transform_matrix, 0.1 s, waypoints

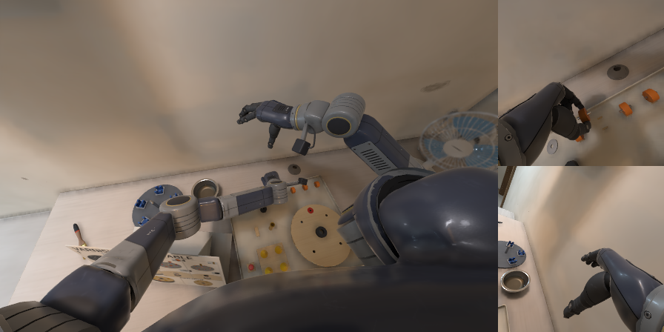R 431 -150 421, 32 27 -91, 70 58 42, 96, tips 15 -12 123, 21 106 124, 4 106 125, -13 107 122, -28 104 102. L 391 -249 71, -4 -20 -98, -100 9 2, 15, tips 15 -24 124, 15 -64 126, 6 -44 64, -10 -41 58, -21 -40 53. Base. Head -17 57. Camera 99 -24 786, 52 -16 -84, -30 -95 0
right matrix: -0.642 0.696 0.322 0.431 0.767 0.582 0.269 -0.150 0.000 0.420 -0.908 0.421; gripper: 0.096; thumb: 0.015 -0.012 0.123; index: 0.021 0.106 0.124; middle: 0.004 0.106 0.125; ring: -0.013 0.107 0.122; little: -0.028 0.104 0.102
left matrix: -0.083 -0.996 -0.039 0.391 -0.975 0.090 -0.202 -0.249 0.205 0.021 -0.979 0.071; gripper: 0.015; thumb: 0.015 -0.024 0.124; index: 0.015 -0.064 0.126; middle: 0.006 -0.044 0.064; ring: -0.010 -0.041 0.058; little: -0.021 -0.040 0.053
base: 0.000 0.000 0.000
head: -0.305 0.996

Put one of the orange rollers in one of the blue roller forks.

right matrix: -0.638 0.699 0.325 0.432 0.770 0.582 0.260 -0.151 -0.007 0.416 -0.909 0.420
left matrix: -0.112 -0.992 -0.063 0.408 -0.977 0.122 -0.175 -0.224 0.182 0.041 -0.983 0.078; gripper: 0.001; thumb: 0.016 -0.034 0.122; index: 0.016 -0.054 0.123; middle: 0.006 -0.044 0.063; ring: -0.010 -0.040 0.059; little: -0.021 -0.041 0.052
head: -0.294 0.991
